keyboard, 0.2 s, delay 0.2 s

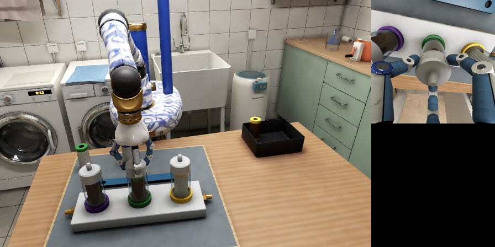R -149 477 639, -1 100 -1, 98 0 -21, 51, tips 0 -34 146, 30 17 146, -29 16 146. Base. Camera 1507, -1 47 88, 100 2 0

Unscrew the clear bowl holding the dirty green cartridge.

> w1 q24 x15
